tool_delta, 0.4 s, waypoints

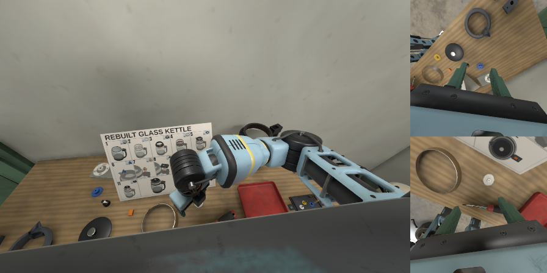R -41 492 172, 0 100 0, 68 -1 73, 82. L -554 334 151, 0 100 -2, -70 1 72, 50. Base. Camera 637, 0 72 70, 100 0 0

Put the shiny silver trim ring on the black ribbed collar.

R570396558501501477500 L500500500500500500500 B500500500
